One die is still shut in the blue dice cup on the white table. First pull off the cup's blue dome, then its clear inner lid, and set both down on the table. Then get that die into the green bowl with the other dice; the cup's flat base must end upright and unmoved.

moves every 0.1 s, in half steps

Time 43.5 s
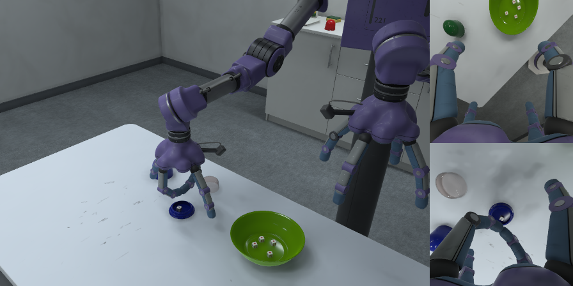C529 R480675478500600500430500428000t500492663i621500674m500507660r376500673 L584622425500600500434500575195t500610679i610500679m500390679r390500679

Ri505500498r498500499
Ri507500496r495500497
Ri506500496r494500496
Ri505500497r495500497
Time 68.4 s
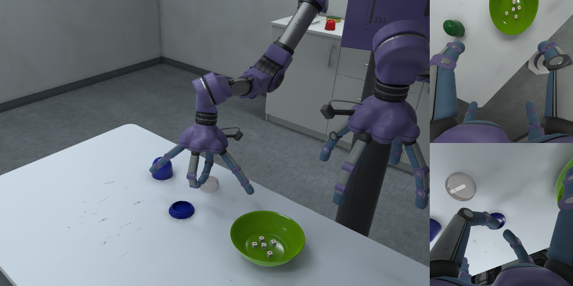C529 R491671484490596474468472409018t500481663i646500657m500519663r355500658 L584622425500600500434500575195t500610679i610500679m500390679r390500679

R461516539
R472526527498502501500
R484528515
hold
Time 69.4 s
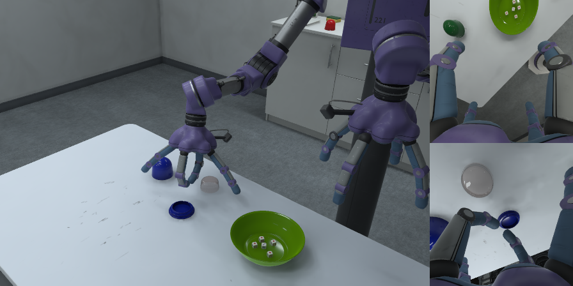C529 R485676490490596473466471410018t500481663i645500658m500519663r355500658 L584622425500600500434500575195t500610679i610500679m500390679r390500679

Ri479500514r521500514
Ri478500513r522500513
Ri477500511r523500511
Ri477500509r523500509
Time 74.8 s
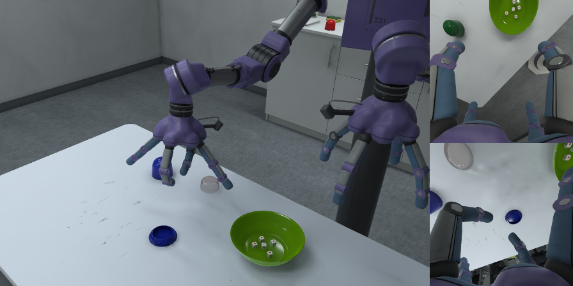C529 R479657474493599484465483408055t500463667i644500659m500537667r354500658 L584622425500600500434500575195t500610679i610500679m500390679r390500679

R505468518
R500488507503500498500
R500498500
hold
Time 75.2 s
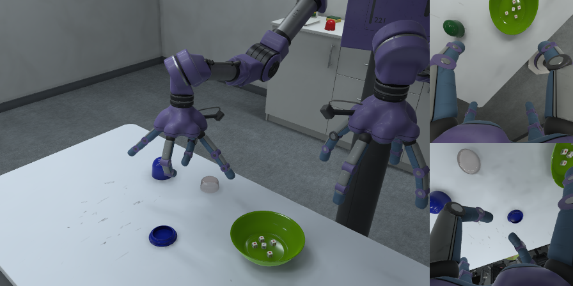C529 R479653476494599487465486408055t500463667i646500658m500537667r354500658 L584622425500600500434500575195t500610679i610500679m500390679r390500679

hold
hold
hold
hold
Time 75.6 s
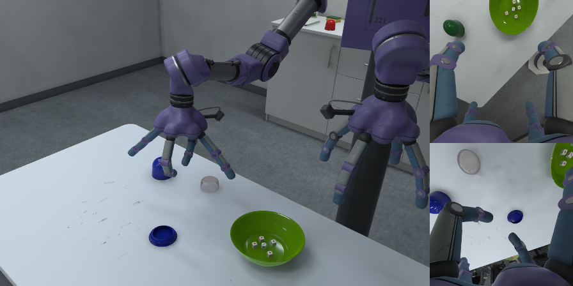C529 R480653476495599487465486408055t500463667i646500657m500537667r354500658 L584622425500600500434500575195t500610679i610500679m500390679r390500679

hold
hold
hold
hold
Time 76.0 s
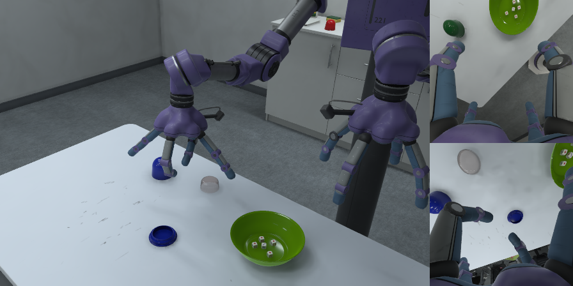C529 R480653476495599487465486407055t500463667i646500657m500537667r354500658 L584622425500600500434500575195t500610679i610500679m500390679r390500679

done
